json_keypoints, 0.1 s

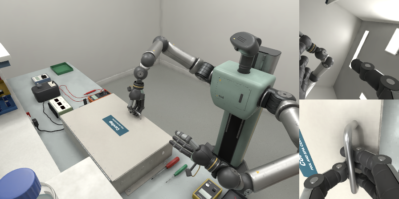R 612 -317 150, 33 10 -94, -94 3 -33, 0, tips 0 0 141, 23 -4 142, 0 10 148, -23 3 143. L 681 73 305, 19 -91 38, 33 42 84, 68, tips 0 12 144, 23 -75 146, 0 -74 147, -23 -73 147. Camera 1138 431 874, -54 -62 -57, -75 66 -1
{"right": {"points": [572.1, -328.7, 262.2, 621.6, -317.1, 153.0, 602.7, -316.4, 146.4], "thumb": [0.0, 0.0, 141.2], "index": [23.0, -3.8, 141.7], "middle": [0.0, 10.2, 147.7], "ring": [-23.0, 2.5, 142.9]}, "left": {"points": [657.4, 182.0, 259.9, 695.3, 92.0, 342.5, 666.0, 54.7, 268.1], "thumb": [0.0, 12.1, 144.5], "index": [23.0, -75.1, 145.7], "middle": [0.0, -73.8, 146.6], "ring": [-23.0, -72.7, 147.1]}}

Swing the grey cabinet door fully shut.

{"right": {"points": [569.4, -328.9, 261.3, 618.1, -317.3, 151.8, 599.2, -316.7, 145.3], "thumb": [0.0, 20.5, 127.3], "index": [23.0, -8.4, 139.2], "middle": [0.0, -9.3, 138.7], "ring": [-23.0, -2.8, 140.0]}, "left": {"points": [658.0, 181.3, 260.3, 695.9, 91.3, 342.8, 666.7, 54.0, 268.6], "thumb": [0.0, 12.0, 144.0], "index": [23.0, -75.4, 145.8], "middle": [0.0, -73.6, 147.2], "ring": [-23.0, -72.3, 147.2]}}
